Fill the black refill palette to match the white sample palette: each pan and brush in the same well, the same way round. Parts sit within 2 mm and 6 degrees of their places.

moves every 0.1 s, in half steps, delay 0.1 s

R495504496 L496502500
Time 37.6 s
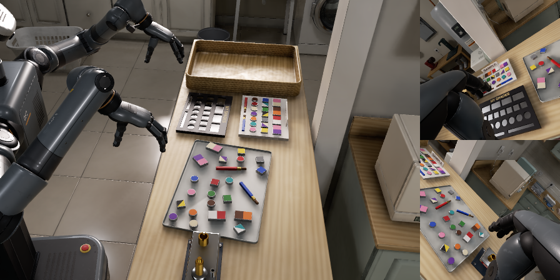C539 R458676465500600498599501512096t517487622i529606623m506607625r482607621e393662388 L464681585499600501401500489096t517513622i529394623m506393625r482393621e380688628

R497496495 L496496500
R495484496e526500511 L495486498e518484490
R495470496e526482511 L496472497e519470492
R495458496e529476511 L495458498e520462491
R495456496e532478512 L496454500e522460490
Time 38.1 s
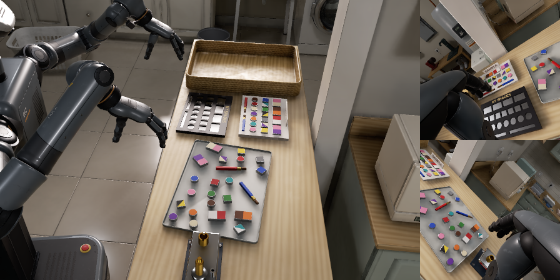C539 R458671465500600498599501512096t517487622i529606623m506607625r482607621e394659388 L464676585499600501401499489096t517513622i529394623m506393625r482393621e380684628

R495460496e529478511 L496458500e520462491
R497466495e528480510 L496466500e520466491
R497466495e528478510 L496466500e519466489
R495460496e528472510 L495460498e518460490
R495458496e526470511 L495458498e519456492
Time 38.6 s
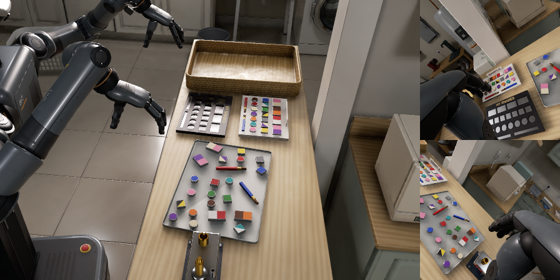C539 R458659465500600498599501512096t517487622i529606623m506607625r482607621e394649388 L464665585499600501401499489096t517513622i529394623m506393625r482393621e380674627

R494466494e526478511 L496466500e519464492
R494470494e528482510 L496470500e518468490
R495464496e528476510 L497464499e518462490
R495460496e526470511 L496460497e519458492
R495466496e526476511 L495466498e519464492
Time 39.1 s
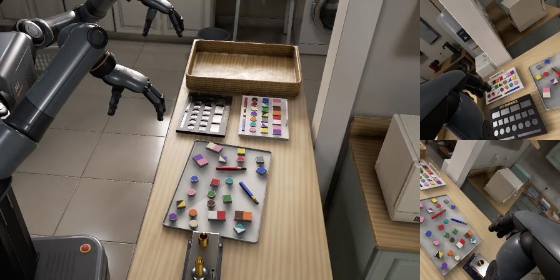C539 R458649465500600498599501512096t517487622i529606623m506607625r482607621e394638388 L465654585499600501401500489096t517513622i529394623m506393625r482393621e380663628

R495480496e525484509 L494480501e514474492
L496494500
hold
hold
hold
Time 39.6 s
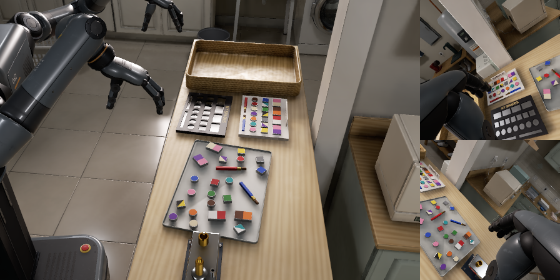C539 R458645465500600498599501512096t517487622i529606623m506607625r482607621e393631388 L464651585499600501401499489096t517513622i529394623m506393625r482393621e379657628

hold
B501500503
B507500513
B515500530
L500502504 B524501548
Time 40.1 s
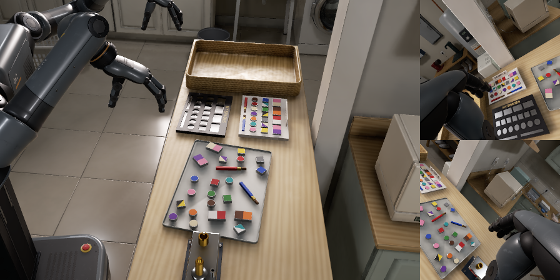C539 R460645467500600498599500514096t517487622i529606623m506607625r482607621e396632388 L463650588500600501401500487096t517513622i529394623m506393625r482393621e379657628

R506504503 L502506508 B530502560
B533502566
L496502505 B534502566
B532502561
B527501552
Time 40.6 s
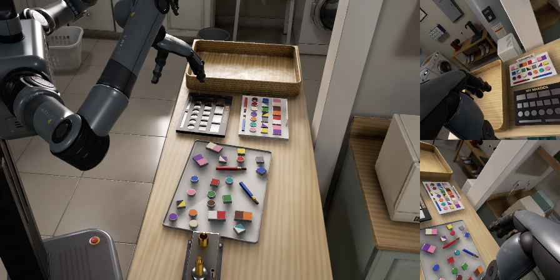C539 R483645502500600498593501537096t517487622i529606623m506607625r482607621e435632408 L458651620499600501407499464096t517513622i529394623m506393625r482393621e366657638

B520501537
L494498494 B511501521
R496500489 L496498493 B504500503
L498498492 B504500486
B509500472
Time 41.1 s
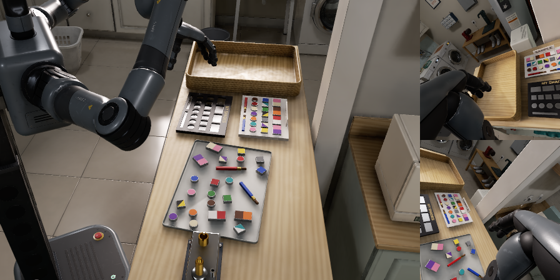C539 R489645517500600498589501545096t517487622i529606623m506607625r482607621e456632423 L454651632499600501410500456096t517513622i529394623m506393625r482393621e359657643

R508504493 L507504496 B514500459
B517499447
L521506505 B521499437
B524499430
B526499427
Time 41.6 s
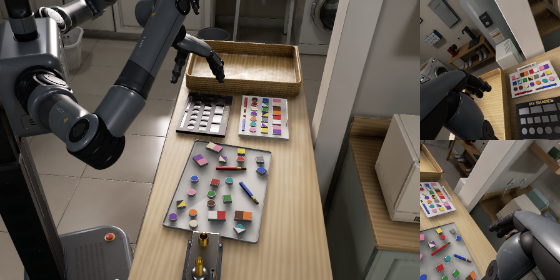C539 R496645496500600499596500528096t517487622i529606623m506607625r482607621e450633413 L482651615500600501404500473096t517513622i529394623m506393625r482393621e391657644

L498498496 B526498425
R490496494 B524498428
B522499435
B519499445
R500498504 B516499455
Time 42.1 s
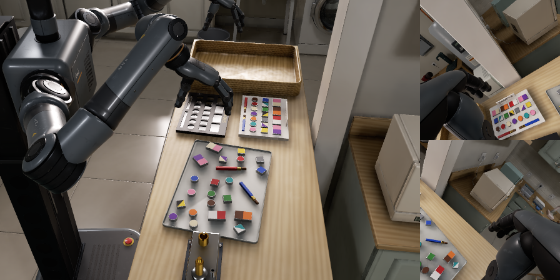C539 R500645465500600499600500502096t517487622i529606623m506607625r482607621e433633397 L518651584500600501400500499096t517513622i529394623m506393625r482393621e437657635

L498500505 B511500468
R497498504 B506500485
L491498505
hold
hold
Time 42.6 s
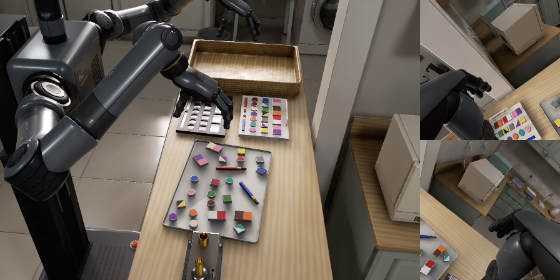C539 R499645455500600499600500494096t517487622i529606623m506607625r482607621e426633393 L527651573500600501400500507096t517513622i529394623m506393625r482393621e454657629

R501500502
hold
hold
hold
hold
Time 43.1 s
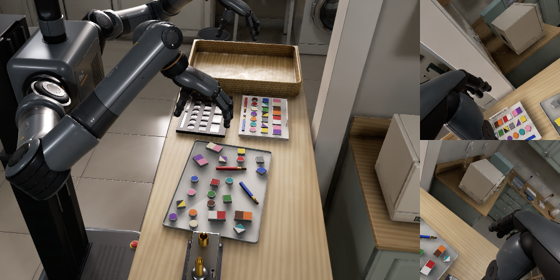C539 R500645456500600499600500494096t517487622i529606623m506607625r482607621e426634393 L527651574500600501400500507096t517513622i529394623m506393625r482393621e453657629

hold
hold
hold
Lr501508501
Lr503537497
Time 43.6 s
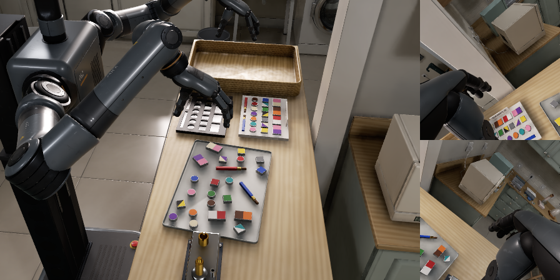C539 R500645456500600499600500494096t517487622i529606623m506607625r482607621e426633393 L527651574500600501400500507096t517513622i529394623m506393625r482393621e453657629

Lr505562472
Lr504555453
Lr501528452
hold
Lr500500490
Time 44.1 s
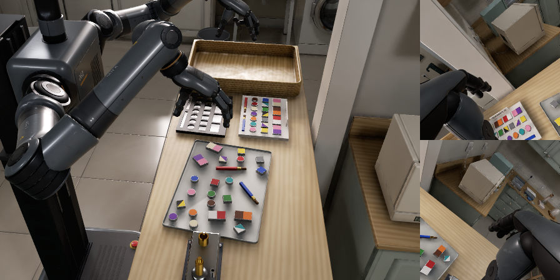C539 R499645456500600499600500494096t517487622i529606623m506607625r482607621e426633393 L527651574500600501400500507096t517513622i529394623m506393625r487460573e453657629

Lr500499496
R500500496 L499500487500504500500t500495501i499505501m500506500e499490503
R499500487500502500500 L501500461500510500500t500489502i499511501m500511500r500500499e508476498
R501500472500504500500 L503504430499516498500t500487502i499511501m500512500e524482485
R502500453500506500500 L503512401497522499500t500488501i499512500m500512500e543502465
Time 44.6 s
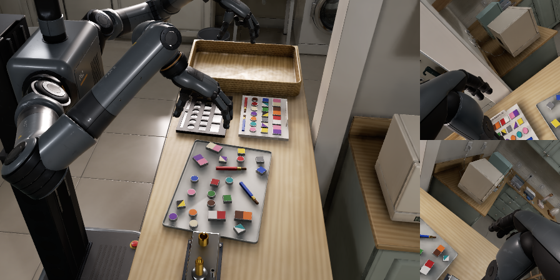C539 R499645454500600499600500493096t517487622i529606623m506607625r482607621e425633392 L527651568500600501401500512088t517507623i528403625m506401625r487460567e454655629

R504500436500510500500 L502536392497526499500t500493500i499512500m500512500
R504500425502512499500 L503566402499524498500i499511500m500512500
R505500417502512499500 L502588412499522498500t500497498i499511500m500512500
R505498413499514498500e405412527 L502594417497520499500t500491500i499511500m500512500
R504496407499516498500e415408540 L502594417497520499500t500489500i500505500m500505500
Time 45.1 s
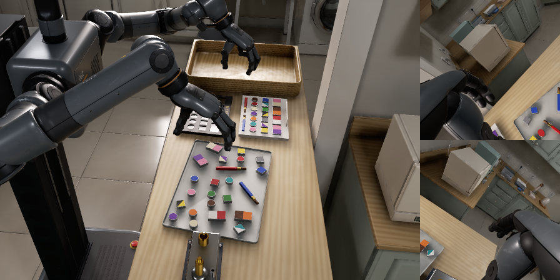C539 R501646435499600500599501484096t517487622i529606623m506607625r482607621e408625392 L528667541500600500406500534059t517495624i527420625m506420625r487460567e463661620

R504494400499516498500e438436536 L502594417497520499500t500489500i500505500m500505500
R506500399500516500500 L503594414499520498500t500490500m500503500
R506502399500516500500 L505596413499520498500t500494499i499506499m500506499r500500499
R506502403500514500500 L505596413497522499500t499500500i500501500m500501500r500499500
R505500413499514498500 L502596417497522499500t500498500i500501500m500501500r500499500
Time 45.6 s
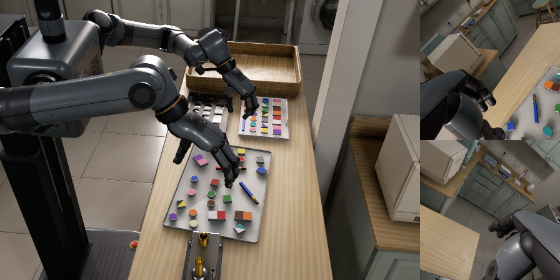C539 R503645408499600500595501469096t517487622i529606623m506607625r482607621e393610399 L528693518500600499414501551036t517481623i526428624m506428624r487460566e467673609

R503500426499512498500 L503594418498520496500t501486498i500505499m500505499r500500498
R502500437500510500500 L502594417498520496500t500498500i500499500m500499500r500501500
R501500452500508500500 L504594416497520499500
R502502467500506500500 L506596415497520499500r500500501
R501500481 L504594416498520496500
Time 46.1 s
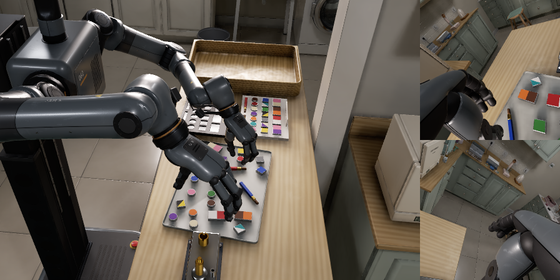C539 R504645391500600500592500460096t517487622i529606623m506607625r482607621e393611399 L529719494500600498426502567034t517478623i526428625m506428624r487460566e470683594

L502594417498520496500
L504584411497522499500
L503564402496524497500
L504540400498522496500
L504524407499522498500
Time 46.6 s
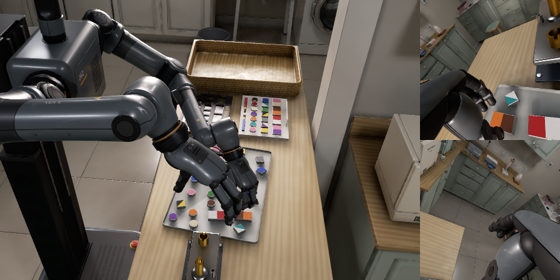C539 R504645390500600500592500460096t517487622i529606623m506607625r482607621e394611399 L529740469501600497442503582036t517480624i526427625m506427624r487460566e471688572

L503516430499516498500
L502520467e499490464
L502520495497502499500e499498489
hold
L501502502
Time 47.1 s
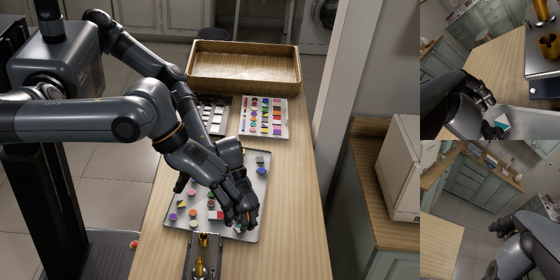C539 R504645389500600500592500460096t517487622i529606623m506607625r482607621e394611399 L530745457502600496451504587036t517480624i526427625m506427624r487460566e472684556

hold
hold
L498518501
L497534504t500498500i500502500m500502500
L497536504502498499500t500495500
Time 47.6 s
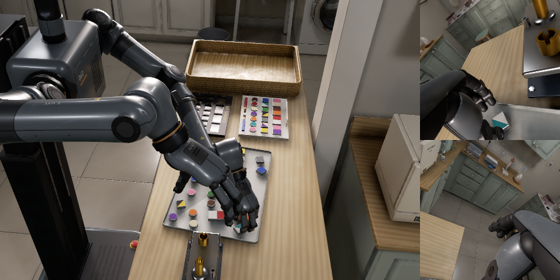C539 R504645389500600500592500460096t517487622i529606623m506607625r482607621e394611399 L529748457502600496451505587036t517479624i526427625m506427624r487460566e471685556

L499528503t500497500
L498520501t500495500i500505500m500505500
L500508500t500496500
Li500505500m500505500
Lt501498500i500505500m500505500
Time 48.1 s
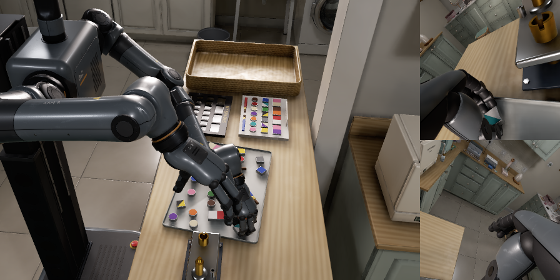C539 R503645390500600500592500460096t517487622i529606623m506607625r482607621e394611399 L529753457502600497450504586026t516475624i525432625m506432624r487460566e470687554

Lt501497500i500501500m500501500
Lt501493498i500502499m500501499r500500498
L501506502t501492498r500500497
Lt501491498i500504499m500503499
L500502500r500500497
L500488500t500492499m500504499r500500497
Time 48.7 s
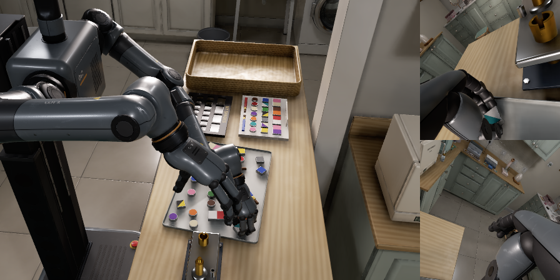C539 R503645390500600500592500460096t517487622i529606623m506607625r482607621e394611399 L529753457502600497450504586025t517474623i525433625m506433624r487460564e470687554

L502472504
L498450522499502498500r500500497
L493436545500506500500
L489450584501510502500
L485470613501514502500r500499499e507492621
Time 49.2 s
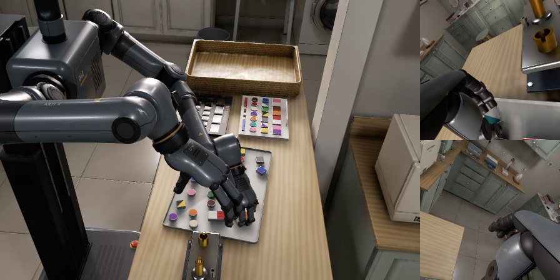C539 R504646389500600500592500460096t517487622i529606623m506607625r482607621e394611399 L529744462503600497452504587024t516474624i525433625m506433624r487460560e472686563

L483488628501516502500
L483496630503516501500
L481500631504516503500
L480502630502516504500
L481500631502516504500
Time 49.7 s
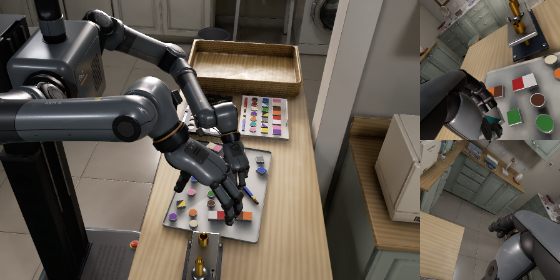C539 R504645390500600500592500460096t517487622i529606623m506607625r482607621e394611399 L524740495502600497464503593024t516474624i525433625m506433624r487459559e469683595

L481500631504516503500
L481500631504516503500
L480502630502516504500e455452577
L480502630502516504500
L483500630502516504500
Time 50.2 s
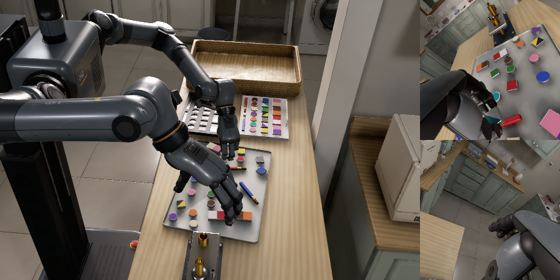C539 R504645390500600500592500460096t517487622i529606623m506607625r482607621e394611399 L519740531501600499478501597024t516474624i525434625m506433624r487459559e457673620

L481500631502516504500
L481500631502516504500
L481500631502516504500
L483500630502516504500
L483500630502516504500e465466524
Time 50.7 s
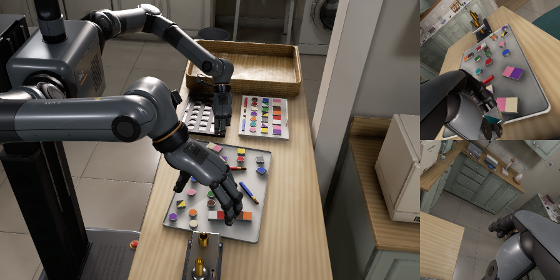C539 R504645390500600500592500460096t517487622i529606623m506607625r482607621e394611399 L513740566500600500492500600024t516474624i525434625m506433624r487459559e444663634

L481500631502514504500e469470519
L481500631502514504500e474476514
L483500630501516502500e482482510
L483502630501516502500
L482506626502514504500
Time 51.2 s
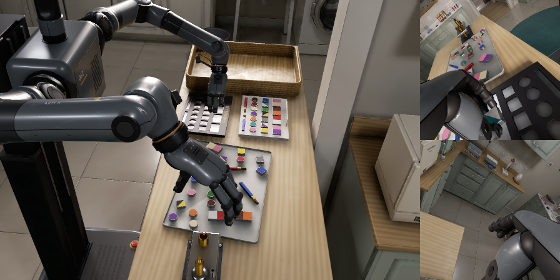C539 R504645389500600500592500460096t517487622i529606623m506607625r482607621e394611399 L508740601498600501506499600024t516474624i525434625m506433624r487459559e436656639

L483520607502512504500
L488532582503510501500
L493536545
L497530515
L500518500
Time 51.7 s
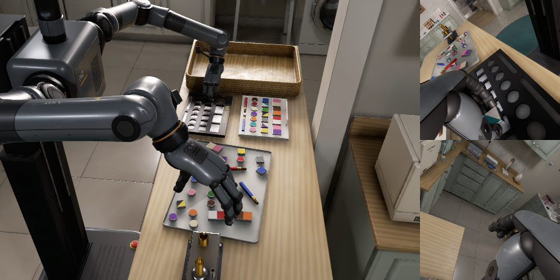C539 R504645390500600500592500460096t517487622i529606623m506607625r482607621e394611399 L505746627497600502516498599024t516474624i525434625m506433624r487459559e436659638

hold
L500500500
hold
hold
hold
L503508501
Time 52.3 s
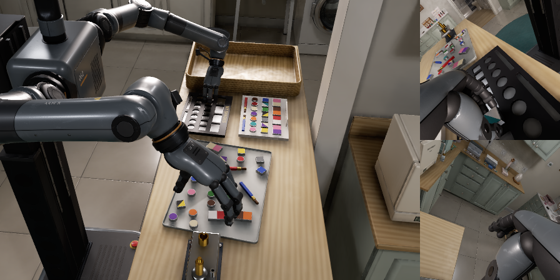C539 R504645390500600500592500460096t517487622i529606623m506607625r482607621e394611399 L505748627497600503516497599024t516474624i525434625m506433624r487459559e436661638

L504514503
L503514501499498503500
L502508499
L503504496500500500500
L502502495t501494499i500503499m500503499r500499499
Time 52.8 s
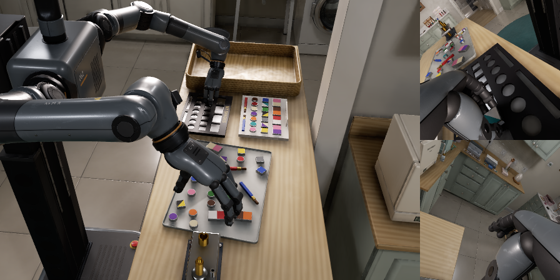C539 R504645390500600500592500460096t517487622i529606623m506607625r482607621e394611399 L505751627496600503515498599024t516474624i525434625m506433624r487459559e438663637

L498502496500500496500t500498500i500501500m500501500r500499500
L497504499498500492500t500501500i500499500m500499500r500501500
Lt500501500i500498500m500498500r500501501
Lt500501500i500497500m500497500
L500502500t500502500i500497500m500497500
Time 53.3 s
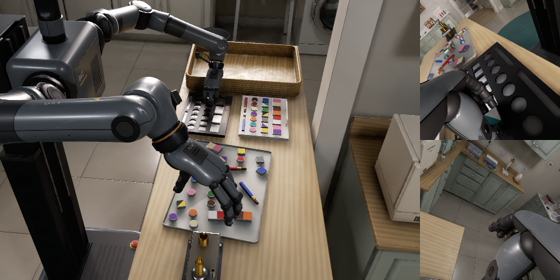C539 R504645389500600500592500460096t517487622i529606623m506607625r482607621e394611399 L505751626500600502515498599027t516476624i525433625m506433624r487459559e436662638

Lt500503499i500496500m500495500
Lm500494501
Lt500502500
Lm500496501
L500500500
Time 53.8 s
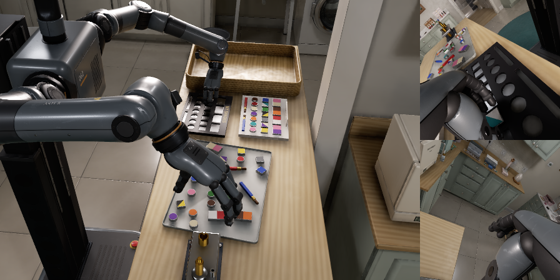C539 R504645389500600500592500460096t517487622i529606623m506607625r482607621e394611399 L505751626500600502515498599035t516479624i526428625m506428624r487459559e436662638

L500488500m500497501
L500478500
L500482500m500501500r500500503
Lt501499500m500502500r500501505
Lm500503500r500501506
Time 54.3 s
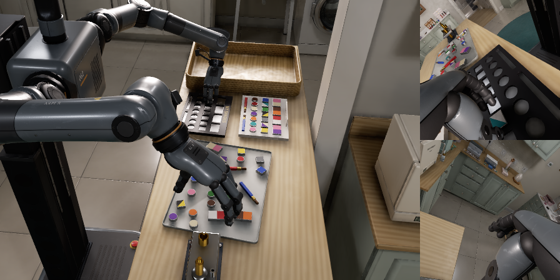C539 R504645389500600500592500460096t517487622i529606623m506607625r482607621e394611399 L505748626500600502515498599036t516480624i526428625m506426625r487459561e435661638

hold
L500498500t500501500i500499500m500499500r500500503
L500478491m500499500e497478504
L496458477
L495460441502496499500
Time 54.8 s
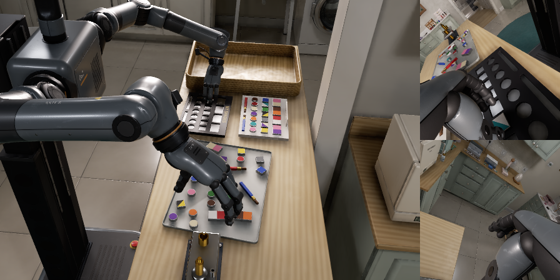C539 R504645390500600500592500460096t517487622i529606623m506607625r482607621e394611399 L505745625500600502515498599036t517480624i526427625m506427625r487460566e435659639

L491472400500492500500
L489484380497492499500t500499500
L486496378497492499500
L486500378497490499500e506494499
Re500502500 L486500378496490500500e510502497
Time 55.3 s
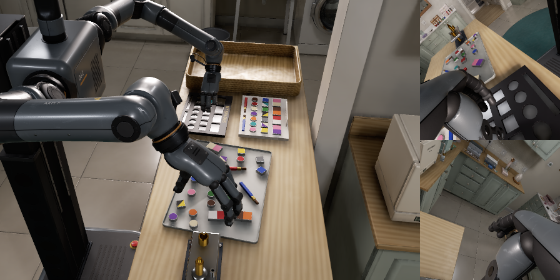C539 R504645389500600500592500460096t517487622i529606623m506607625r482607621e394611399 L502740596500600502509498600036t517479624i526427625m506427625r487460567e432653641

L487498380496492500500
L484498379497492499500
L484500379497490499500
L484500379497490499500
L481500378497492499500
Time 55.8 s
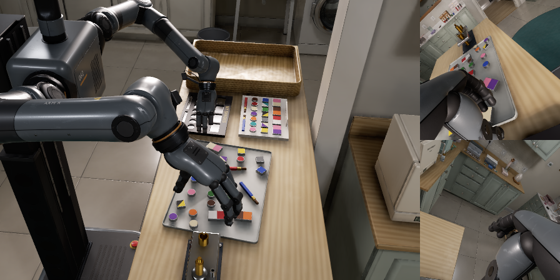C539 R504645389500600500592500460096t517487622i529606623m506607625r482607621e394611399 L498740563500600500500500600036t517479624i526427625m506427625r487460567e436657639

L481498378497492499500
L480498381497490499500
L479500379497490499500
L479500379497490499500
L479500379497490499500
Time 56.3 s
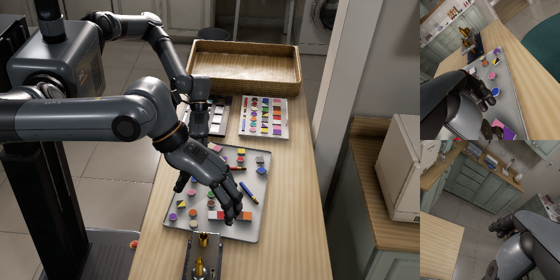C539 R504645390500600500592500460096t517487622i529606623m506607625r482607621e394611399 L492739529499600498492502600036t517479624i526427625m506427625r487460567e446671630

L478500380497492499500
L478500380499492498500
L476502381499490498500
L476502385497490499500
L478506398497492499500
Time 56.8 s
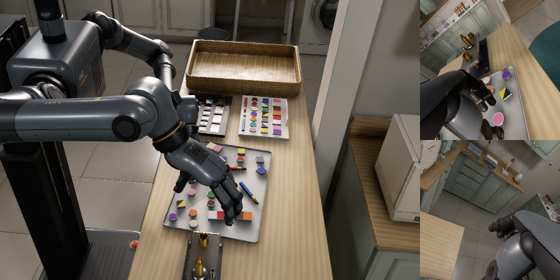C539 R504645389500600500592500460096t517487622i529606623m506607625r482607621e394611399 L486739496500600496483504599036t517479624i526427625m506427625r487460567e456689610

L483512418499494498500
L490522453499496498500
L496526484
L500518500
hold
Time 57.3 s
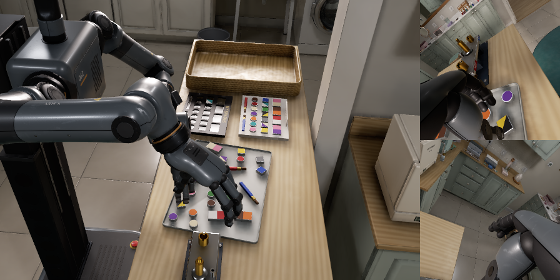C539 R504645389500600500592500460096t517487622i529606623m506607625r482607621e394611399 L483743481501600495480505598036t517479624i526427625m506427625r487460567e458698594

L501502502
hold
hold
hold
L498522501
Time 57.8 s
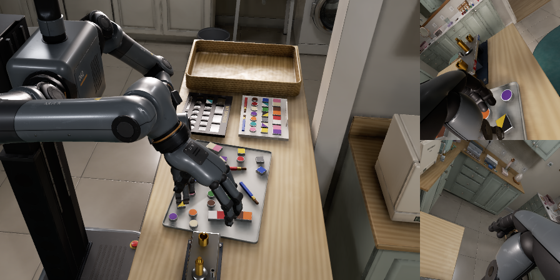C539 R504645389500600500592500460096t517487622i529606623m506607625r482607621e394611399 L483744481501600495480505598036t517479624i526427625m506427625r487460567e457698594

L498542501t500498500i500502500m500502500
L498544501t500495499m500503499r500500499
L500534500t500497500m500503500r500500501
L500520500t500495500i500505500m500505500r500500501
L501510502t500496500m500505500
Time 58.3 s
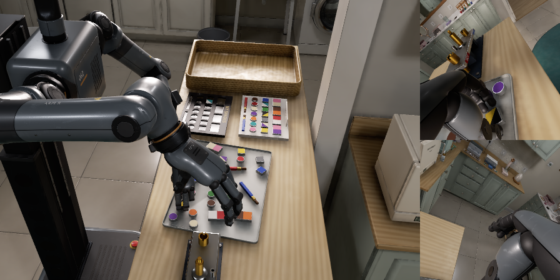C539 R504645389500600500592500460096t517487622i529606623m506607625r482607621e394611399 L483753481501600495480505598030t517476624i526429625m506430625r487460567e455700594

Lt500495500i500505500m500505500
Lt500499500i500505500m500501500r500500499
L500504500t500496499i500502499m500502499
Lt501493498i500503499m500503498r500500497
Li500502499r500500497
Lt501492498m500503499r500500497
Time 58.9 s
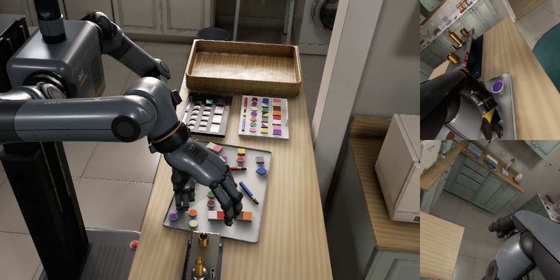C539 R504645389500600500592500460096t517487622i529606623m506607625r482607621e394611399 L483753481501600495480505598025t517475624i525433624m506434624r487460566e455701593

L500502500i500503500r500500497
L500490500
L500472504m500504499r500500497
L502450517500500500500
L509440536502502499500
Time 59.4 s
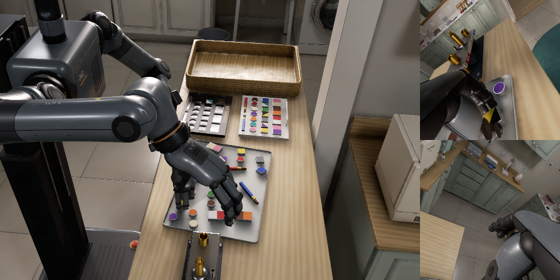C539 R504645389500600500592500460096t517487622i529606623m506607625r482607621e394611399 L483750482501600495480505598024t517474623i525433625m506433624r487460561e455700594

L516450571503506501500i500504499r500499498e512450564
L522468602503510501500
L526484614501510502500
L523496617502510504500
L522500620504512503500
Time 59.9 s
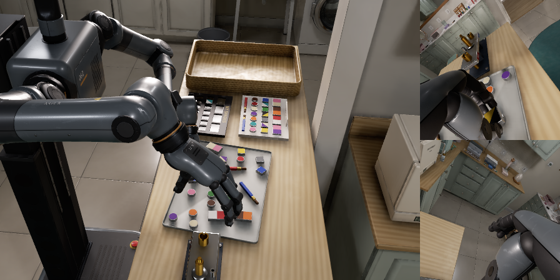C539 R504645389500600500592500460096t517487622i529606623m506607625r482607621e394611399 L487739502501600496485504599024t517474623i525433625m506434624r487459559e456687612

L522500620504512503500
L521500618504510503500
L522500620503510501500
L521502621503510501500
L518502620502510504500
